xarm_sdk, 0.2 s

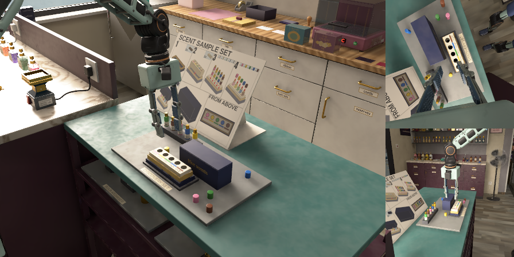R 576 81 136, 3 -19 -98, -100 6 -4, 46. Camera 90 -673 645, 52 69 -50, 80 -60 1
arm.set_servo_cartesian([575.7, 80.5, 136.5, -177.8, -10.7, -93.6])
arm.set_gripper_position(283)

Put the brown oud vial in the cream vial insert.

arm.set_servo_cartesian([597.0, 107.9, 137.5, -176.8, -3.5, -100.2])
